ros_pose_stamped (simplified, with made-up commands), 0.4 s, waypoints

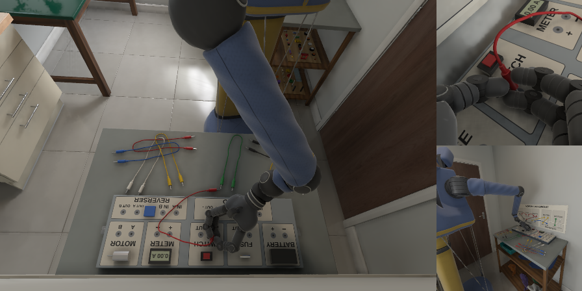R 869 -421 50, 33 -69 -64, -94 -31 -15, 0, tips 0 -12 159, 15 11 160, -15 3 157. Base. Camera 961 -482 793, -49 17 -86, 21 97 8
pose: {position: {x: 0.8687, y: -0.4213, z: 0.0500}, orientation: {x: 0.716, y: -0.555, z: 0.379, w: 0.188}}
gripper: {position: 0.0000}
thumb: {thumb_x: 0.0000, thumb_y: -0.0117, thumb_z: 0.1586}
index: {index_x: 0.0152, index_y: 0.0107, index_z: 0.1604}
middle: {middle_x: -0.0152, middle_y: 0.0029, middle_z: 0.1571}
base: {forward: 0.0000, left: 0.0000, turn_left: 0.000}

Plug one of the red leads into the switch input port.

pose: {position: {x: 0.8685, y: -0.4210, z: 0.0507}, orientation: {x: 0.716, y: -0.555, z: 0.379, w: 0.188}}
thumb: {thumb_x: 0.0000, thumb_y: -0.0042, thumb_z: 0.1537}
index: {index_x: 0.0152, index_y: -0.0002, index_z: 0.1535}
middle: {middle_x: -0.0152, middle_y: 0.0018, middle_z: 0.1572}
